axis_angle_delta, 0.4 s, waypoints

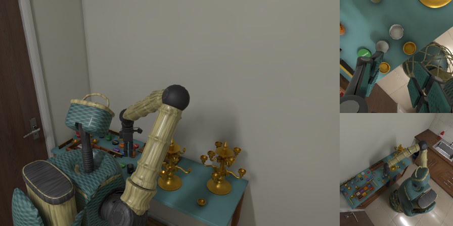R 435 192 199, 0 -1 -100, -69 -73 1, 55. Camera -463 -869 1174, 68 57 -46, 66 -75 4

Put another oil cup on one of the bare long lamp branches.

position: -4.4 7.2 -12.3; rotation: 0.05 0.02 1.00 19.6
